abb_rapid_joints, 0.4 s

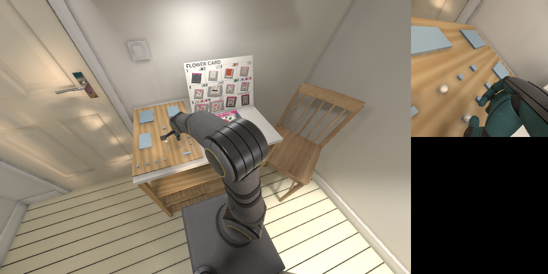R joints -44 11 -27 116 -9 18 21, 495 133 37, 0 0 -100, 100 10 0, 11, tips 14 23 91, 14 56 92, 5 37 62. Torso joints 430. Base. Head -18 50. Camera 13 135 578, 61 -20 -77, -31 -95 0
MoveAbsJ [-43.9,11.2,-27.4,116.5,-9.2,17.6,21.1], vmax, fine, tool0;
g_MoveTo 11.1;
Set_thumb [14.2,22.8,90.6];
Set_index [14.3,56.1,92.0];
Set_middle [5.2,36.8,62.3];
Set_torso [430.3];
Set_base [0.0,0.0,0.0];
Set_head [-17.9,50.0];

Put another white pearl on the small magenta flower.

MoveAbsJ [-46.0,12.9,-29.6,119.6,-12.0,11.0,24.8], vmax, fine, tool0;
g_MoveTo 11.2;
Set_thumb [14.2,22.2,90.5];
Set_index [14.1,56.7,91.6];
Set_middle [5.2,37.1,61.9];
Set_head [-17.8,50.0];
